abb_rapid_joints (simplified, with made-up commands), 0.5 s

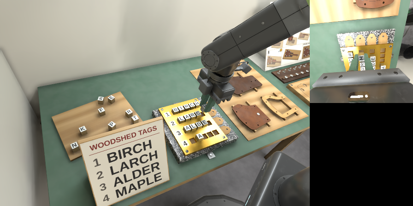R joints 5 34 112 0 35 110, 413 -94 79, 0 1 -100, -90 43 1, 17. Torso joints 481. Base. Camera 300 381 554, 37 -57 -74, -76 -64 10
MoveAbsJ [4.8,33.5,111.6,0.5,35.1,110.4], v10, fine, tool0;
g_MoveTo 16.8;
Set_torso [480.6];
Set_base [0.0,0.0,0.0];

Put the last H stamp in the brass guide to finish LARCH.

MoveAbsJ [4.9,36.9,112.1,0.5,31.3,110.2], v50, fine, tool0;
g_MoveTo 0.0;
